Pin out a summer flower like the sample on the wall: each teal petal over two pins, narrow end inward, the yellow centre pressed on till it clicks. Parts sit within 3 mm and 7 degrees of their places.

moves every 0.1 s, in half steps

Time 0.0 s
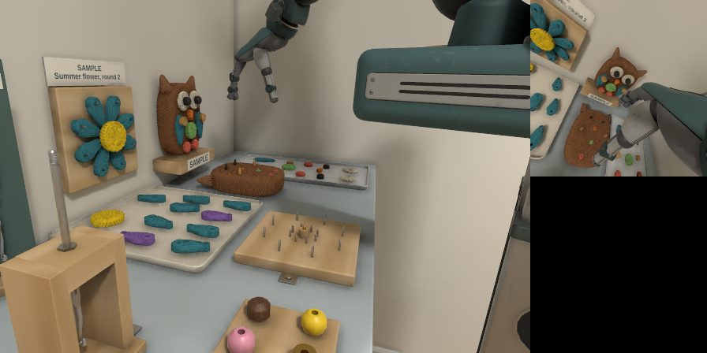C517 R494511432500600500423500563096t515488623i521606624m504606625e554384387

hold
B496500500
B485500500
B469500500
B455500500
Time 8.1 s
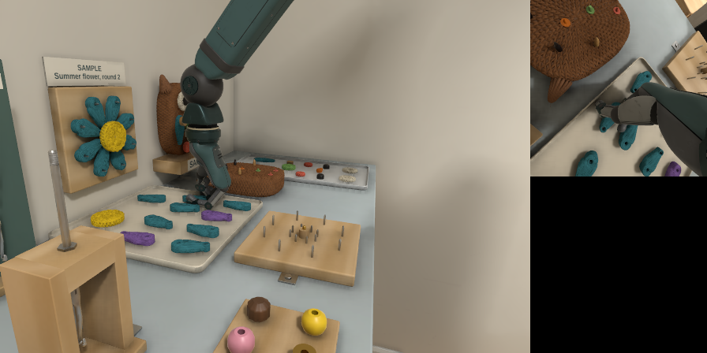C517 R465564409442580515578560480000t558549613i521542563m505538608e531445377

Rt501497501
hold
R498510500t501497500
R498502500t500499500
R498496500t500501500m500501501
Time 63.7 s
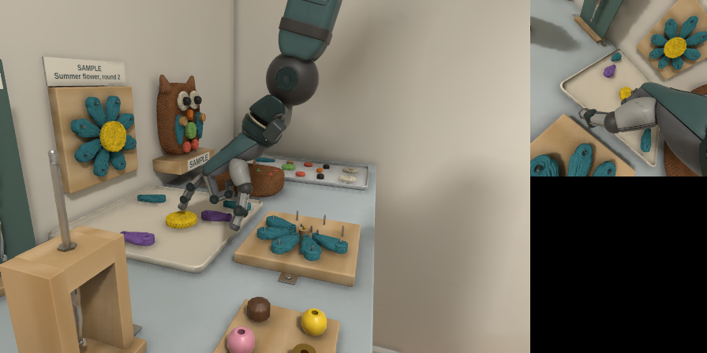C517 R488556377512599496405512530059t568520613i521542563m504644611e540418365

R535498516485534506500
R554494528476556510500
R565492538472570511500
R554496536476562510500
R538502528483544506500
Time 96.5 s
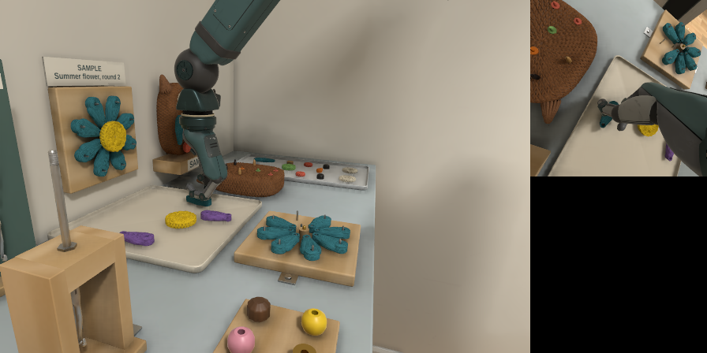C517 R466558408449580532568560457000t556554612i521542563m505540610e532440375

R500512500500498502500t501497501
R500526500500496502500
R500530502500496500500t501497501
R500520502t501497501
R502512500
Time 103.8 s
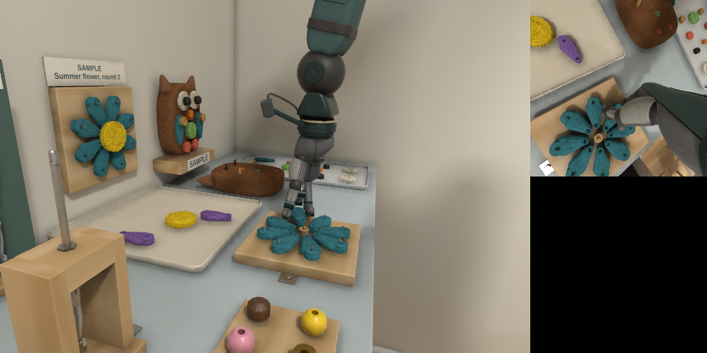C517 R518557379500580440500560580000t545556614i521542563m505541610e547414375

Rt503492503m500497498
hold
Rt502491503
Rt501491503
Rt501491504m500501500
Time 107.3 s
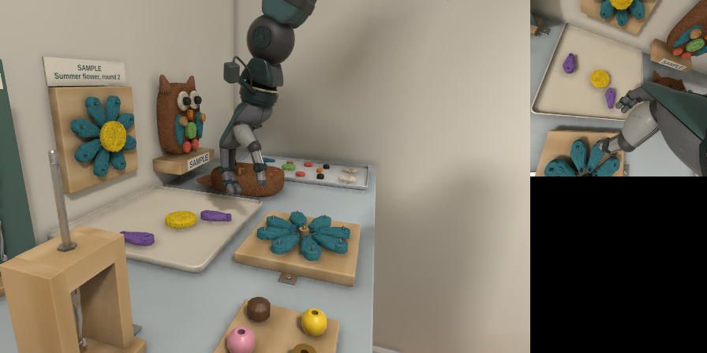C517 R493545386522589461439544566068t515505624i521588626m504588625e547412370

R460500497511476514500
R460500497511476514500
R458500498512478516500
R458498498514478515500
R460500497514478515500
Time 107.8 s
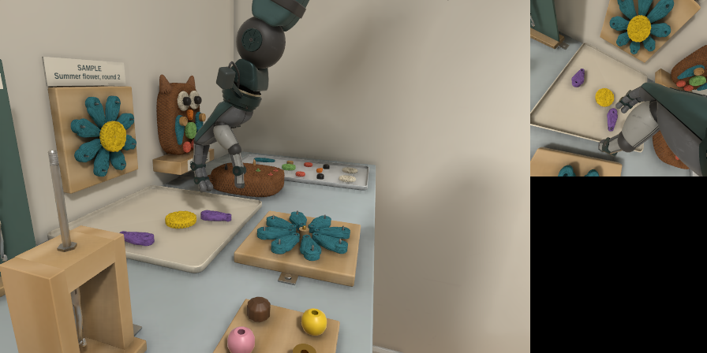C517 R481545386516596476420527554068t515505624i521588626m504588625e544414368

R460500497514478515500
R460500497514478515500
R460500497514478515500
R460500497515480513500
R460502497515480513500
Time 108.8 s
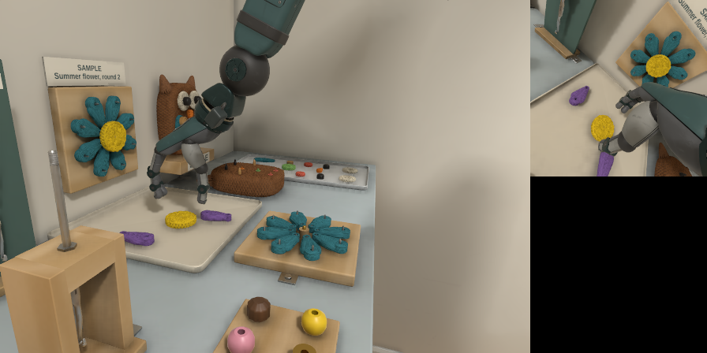C517 R464551386501600499405501531068t515505624i521588626m504588625e537423367

R498528499
R500510500500500502500
R500500500
hold
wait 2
R500512500
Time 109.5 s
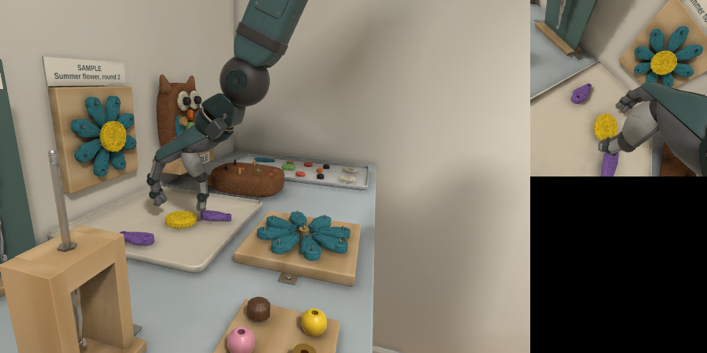C517 R464554386500600500405500531068t515505624i521588626m504588625e535426367

R500522500
R500528500
R500528500
R500522500
R500516500
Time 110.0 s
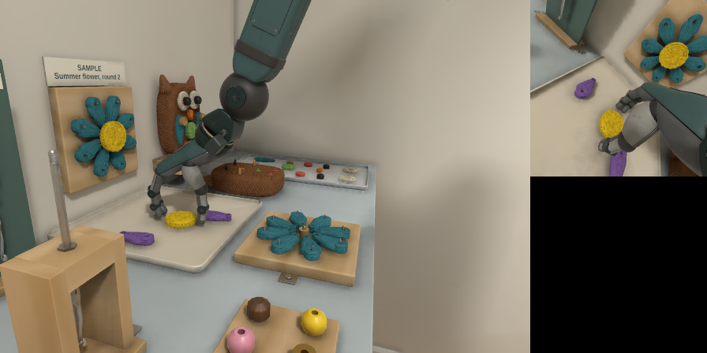C517 R464561386500600500405500531068t515505624i521588626m504588625e533431368

hold
hold
hold
Rt500506500i500496500m500495500
hold
Rt500506500i500496500m500495500
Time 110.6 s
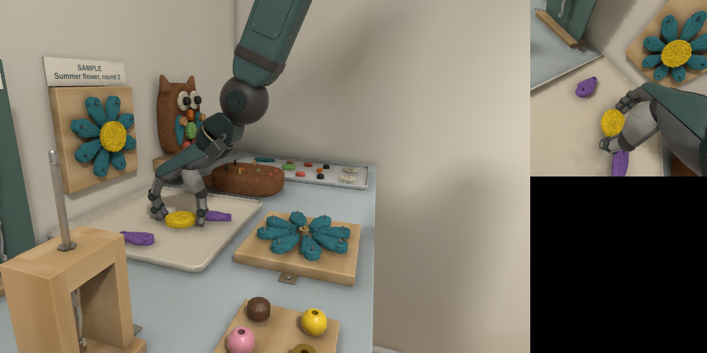C517 R464562386500600500405500531061t515509624i521585626m504585625e533432368

Rt500505500i500496500m500495500
Rt500504500i500496500m500495500
Rt500504500i500495500m500495500
Rt500504500i500495500m500495500
Rt500499500i500495500m500501500
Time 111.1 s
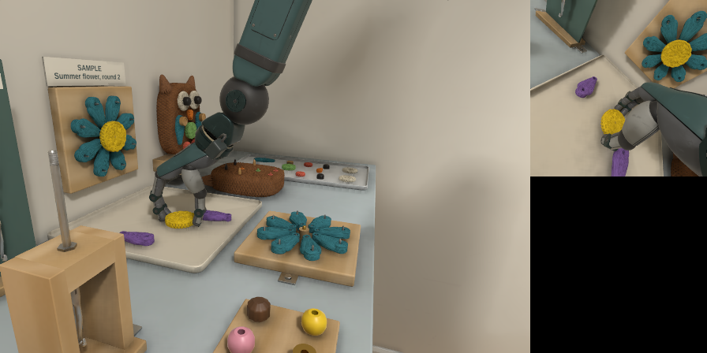C517 R464562386500600500405500531051t515514624i521580626m504579625e533432368

Rt500507499m500498499
Rt501525495i500486497m500492498
Rt503541488i500475494m500486497
Rt504544485i499472492m500485496
Rt505545484i499470491m501483495
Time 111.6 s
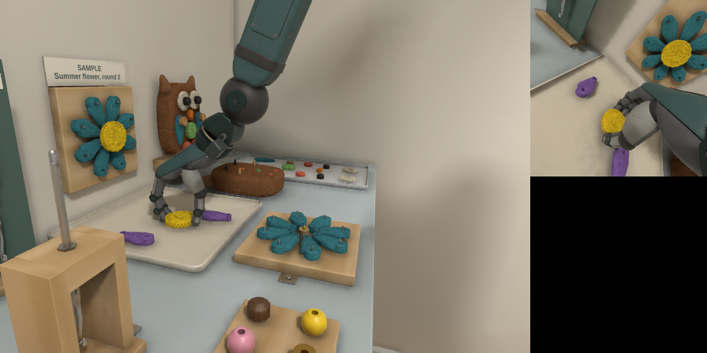C517 R464562386500600500405500531046t515517624i522577625m503578625e533432368

Rm501482495
Ri499469491
Ri498470491
hold
R500496500t504542485i498472492m501484496
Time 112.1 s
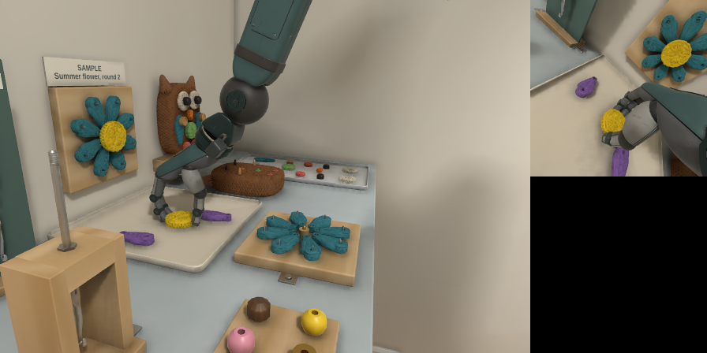C517 R464562386500600500405500531045t515516624i522576625m503577625e533432368

R500486500t503535490i499477495m501487497
R500474500t503533491i499479495m501488497
R500464500
R513458495i498478495
R538456487
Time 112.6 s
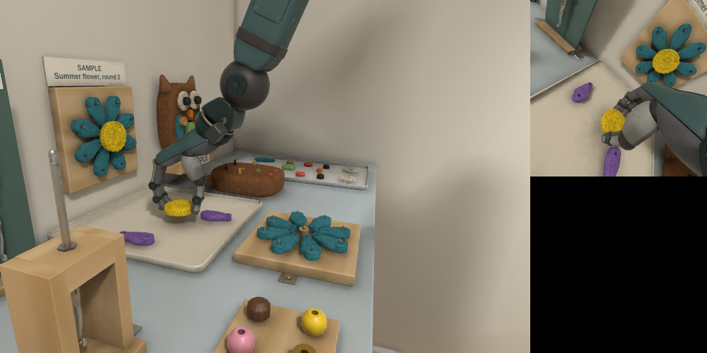C517 R465555386500600500405500531046t516516624i522577625m503577625e536426367

R573464477t503537489i498475494m501486496
R603478465t503541486i499472492m501484495
R622492459t504545484i499470491m502483495
R630498457500498498500
R631502456
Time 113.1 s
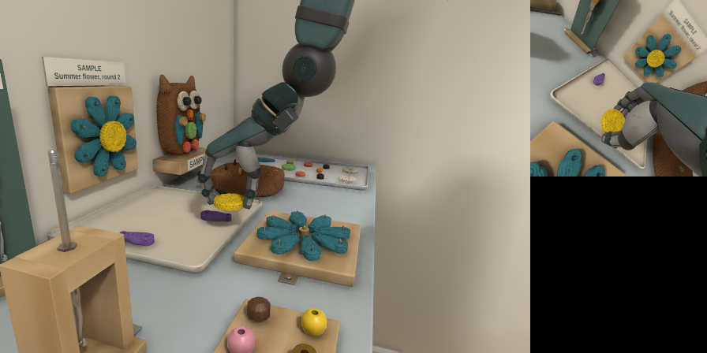C517 R490550377499600500405499531046t516516624i521577625m504577625e544413364

R630502457m501483495
R616506460
R591510468
R557510480
R527506492t503542485i499472492m501484495
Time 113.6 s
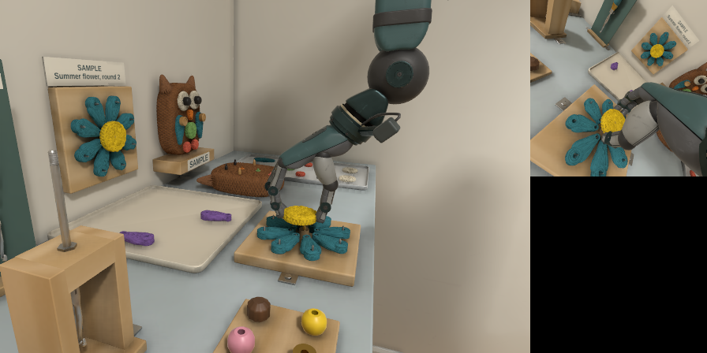C517 R516551369500600500405500530046t516516624i521577625m504577625e546410363

Rt502535489i499477494m501487496
Rt501533491i499478495m501488497
hold
Rt502537489i498475494m501486497
Rt504543484i498471491m501483495
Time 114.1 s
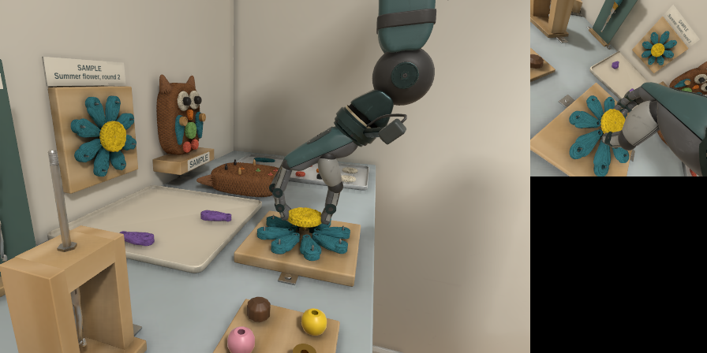C517 R517551368500600500405500530046t515516624i522577625m504577625e546410363

R500504500t504545484i498470491
R500508500i499470491
R500512500
R500512502t504542485i499472492m501484495
R500510502t503535489i499477494m501486496
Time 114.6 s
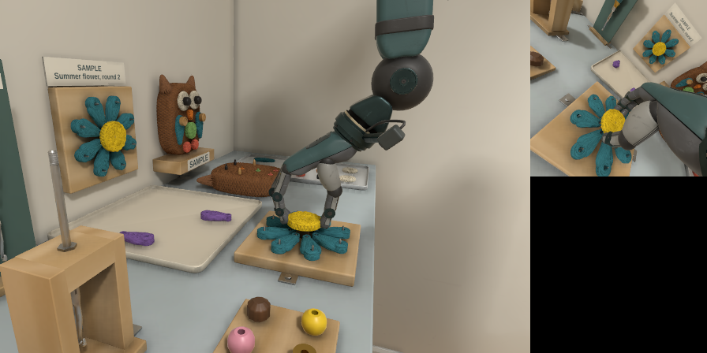C517 R517553368500600500405500530046t515516624i521577625m504577625e544412364

R500508500t502533491i499478495m501487497
R500506500
R500506500
hold
Rt502537489i499475494m501486496
Rt503541486i499473492m502484495
Rt503545483i499470491m502483495
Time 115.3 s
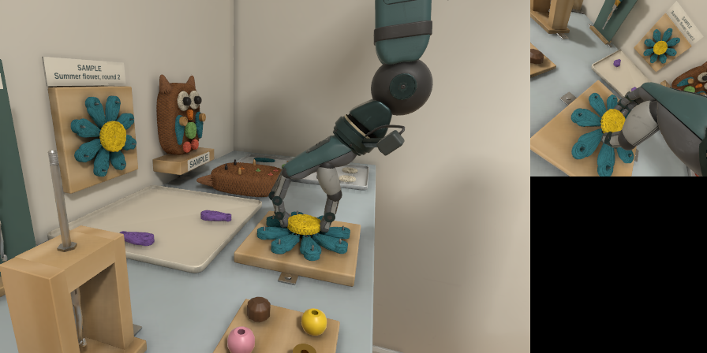C517 R517554368500600500405500530046t516516624i521577625m504577625e543414364

R500500500
Rm501483495
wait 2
Rt503539487i499474493m501485496
Rt501517497i499489498m500494499
Rt500499500i500501500m500501500
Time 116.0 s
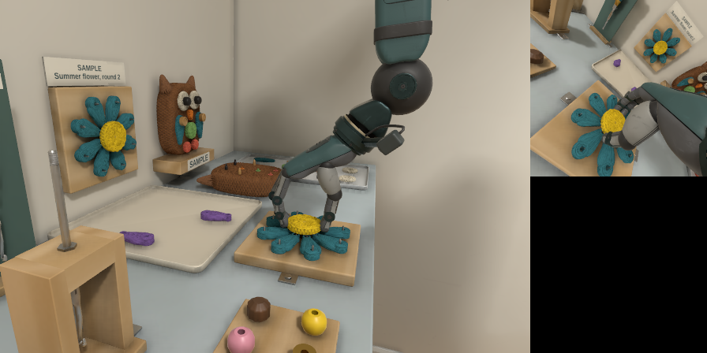C517 R517554368500600500405500530046t515516624i522577625m504577625e543414364

Rt500497500i500503500m500503500
Rt500496500i500505500m500505500
Rt500494500i500506500m500507500
Rt500497500m500504500
Rt500499500i499500500m500499500
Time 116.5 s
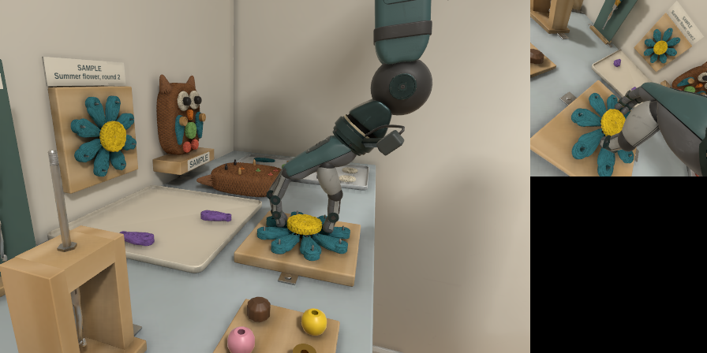C517 R517555368500600500405500530060t515509624i522584625m504584625e543414364

Rt500502500
R500494500i500498500m500498500
R500486500t500502500
R500480500
R502480501
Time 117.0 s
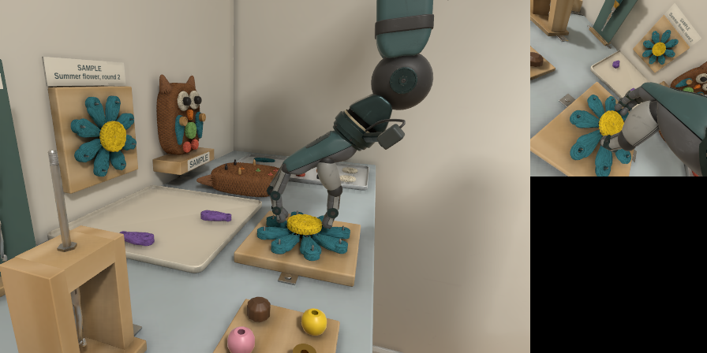C517 R517553368500600500405500530056t515511624i521582625m504582625e545411363

R502486501
hold
hold
hold
Rt500509500i500490500m500490500
Rt500512500i500488500m500488500
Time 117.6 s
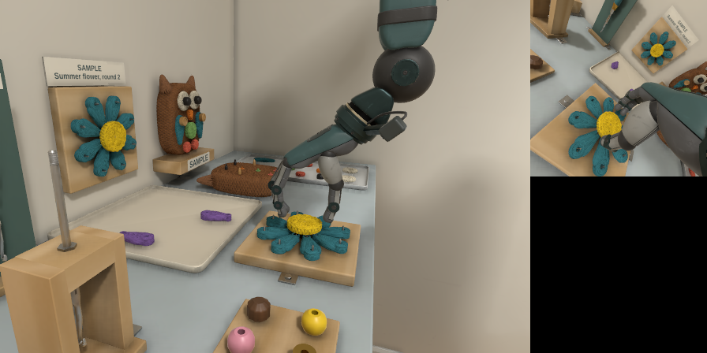C517 R517550368500600500405500530052t515513624i521580626m504580626e546410363

Rt500511500i500488500m500488500
Rt500510500i500489500m500489500
Rt500509500i500495500m500494500
Rt500503500i500495500m500496500
Rt500501500i500499500
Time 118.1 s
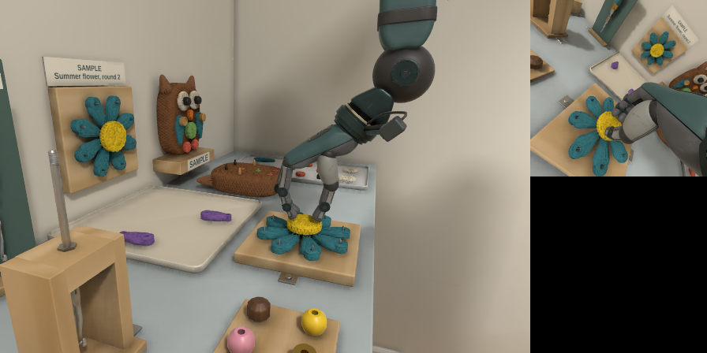C517 R517550369500600500405500530021t515528625i521564626m504564626e546410363

Rt500504499i500495499m500497499
R498502500t500502500i500499500m500499500
R495506503500500500500
R493510504m500501500
R495512503
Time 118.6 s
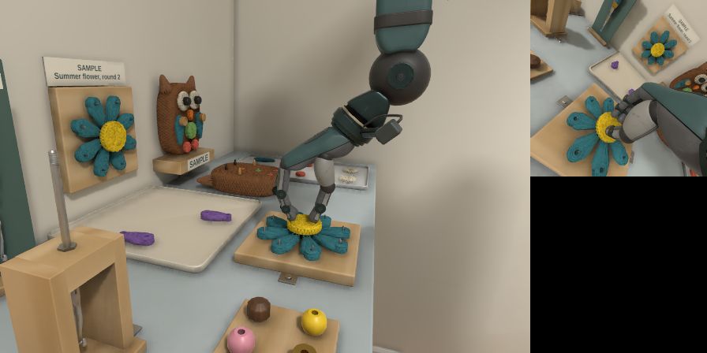C517 R516551369500600500405500530018t515529625i521562625m504563625e546411363

R498514500
R498518500t500501500i500502500
R500522502
R500524502t500502499
R499528502t500502500i500502501
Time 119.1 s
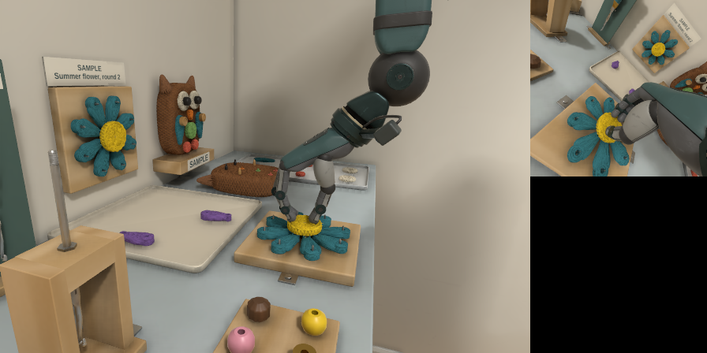C517 R516552369500600500405500530019t515529624i521562625m504563625e545411364

R499530502t500501500i500503501
R500532502t501507499i500499500m500499500
Rt501514497i500494498m500497499
Rt502520494i500490497m500495498
hold
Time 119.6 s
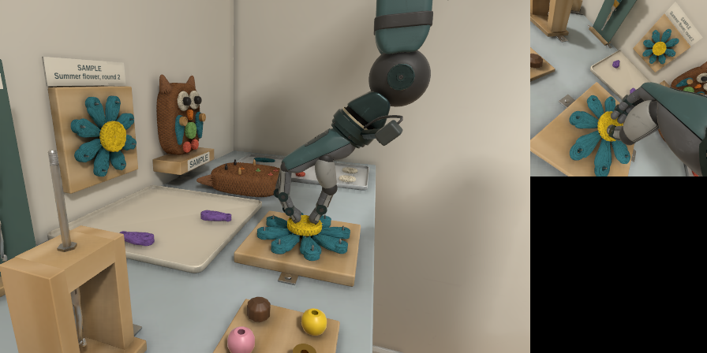C517 R517552368501600499405501531012t514532623i521557623m504560624e545411363

Rt502516496i499495499
Rt502512497i499500500
Rt502511498i500502501m500501501
R489526507t502509499i500503501m500502501
R489516507t501496502i501514503m500512503
R489506507t501479503i501528504m500523503
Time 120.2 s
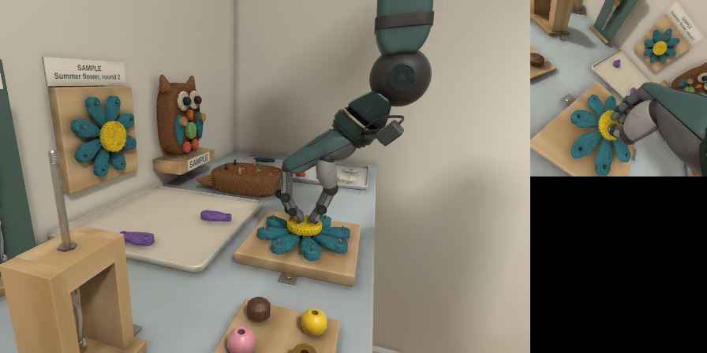C517 R517552368502600499405502530011t514533623i521556623m504561624e545411363

R493490506t501472501i501533502m500526502
R499474504t501471500i500531500m500523501
R500460502t500483499m500514499
R500450502t500495500i500504500m500505500
R494438501i500499501m500501500
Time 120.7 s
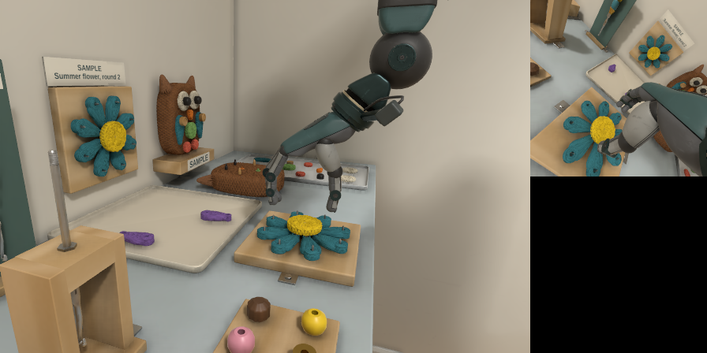C517 R516546369500600500405500530073t515503624i521592625m504590625e551404362

R488426503t500502500
R482420504i500498500
R481432507
R483462506
R487490505
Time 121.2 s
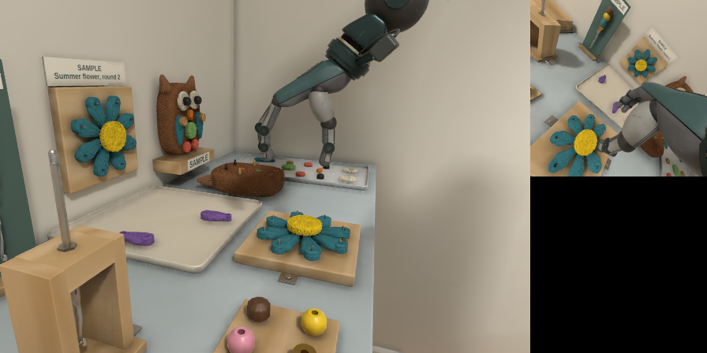C517 R512528370500600500405500530070t515505624i521589625m504590625e567392357

R492502502
hold
hold
hold
R500500500
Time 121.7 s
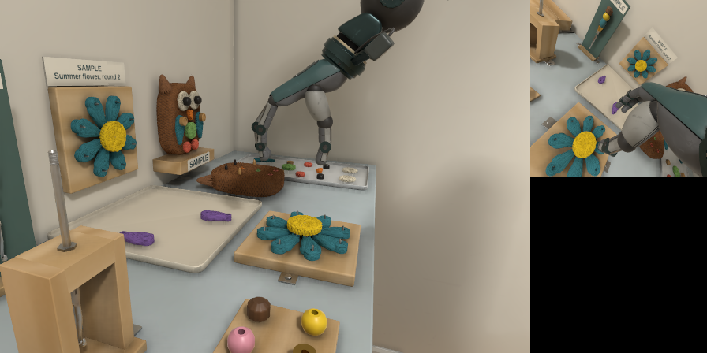C517 R511528370500600500405500530070t515505624i521589625m504590625e567392357

hold
hold
hold
hold
hold
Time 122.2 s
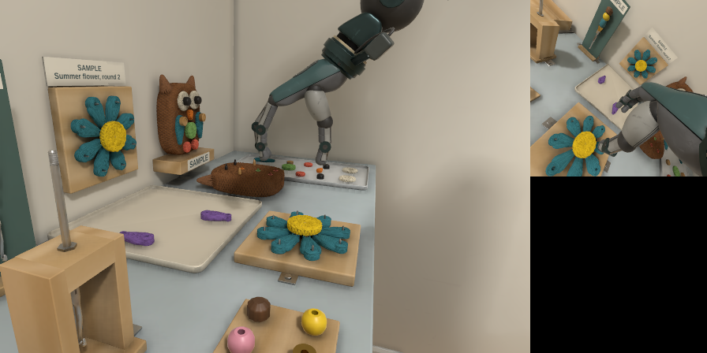C517 R511528370500600500405500530070t515505624i521589625m504590625e567392357

done
